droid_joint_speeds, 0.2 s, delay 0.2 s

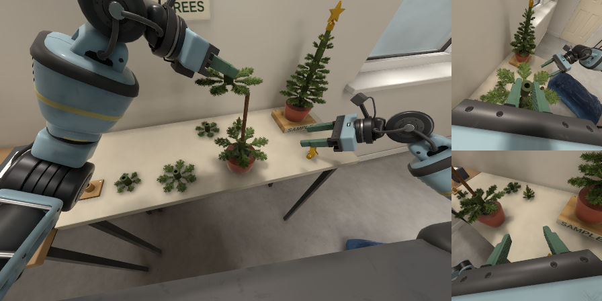R joints 41 65 -7 113 -86 55 -30, 524 -321 914, 53 63 -57, 77 -64 0, 66. L joints 99 8 -38 97 -113 82 0, 558 -65 1120, 31 -77 -56, -93 -37 0, 22. Torso joints 374. Base. Head -8 50. Camera 202 -10 1271, 64 -9 -77, -14 -99 0

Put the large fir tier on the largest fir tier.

[0.00, 0.00, 0.00, 0.00, 0.00, 0.00, 0.00, 0.40, -0.04, -0.07, -0.08, 0.11, -0.11, -0.03, 0.16, 0.84, 0.000, 0.000, 0.000, 0.00, 0.00, 0.00]
